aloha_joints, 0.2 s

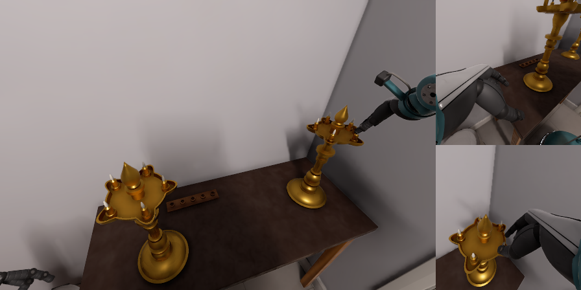R joints 13 62 30 114 42 -99 72, 441 -555 370, 39 17 -90, 40 -92 0, 14, tips 15 27 124, 15 68 126, 6 44 74. L joints -16 53 13 107 101 -59 -9, 362 315 149, -18 -65 -74, -96 26 0, 48, tips 15 -4 125, 15 -90 126, 6 -44 74. Torso joints 323. Base. Head -18 38. Camera 145 -27 651, 75 -24 -62, -31 -95 0
[-0.275, 0.927, 0.231, 1.872, 1.760, -1.023, -0.158, 0.50, 0.015, -0.004, 0.125, 0.015, -0.090, 0.126, 0.006, -0.044, 0.074, 0.221, 1.084, 0.526, 1.996, 0.736, -1.725, 1.256, 0.15, 0.015, 0.027, 0.124, 0.015, 0.068, 0.126, 0.006, 0.044, 0.074, 0.323, 0.000, 0.000, 0.000, -0.313, 0.663]

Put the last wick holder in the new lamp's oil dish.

[-0.274, 0.926, 0.230, 1.870, 1.760, -1.023, -0.159, 0.50, 0.015, -0.004, 0.125, 0.015, -0.090, 0.126, 0.006, -0.044, 0.074, 0.271, 1.129, 0.528, 2.035, 0.861, -1.746, 1.234, 0.15, 0.015, 0.026, 0.124, 0.015, 0.068, 0.126, 0.006, 0.044, 0.074, 0.323, 0.000, 0.000, 0.000, -0.312, 0.663]
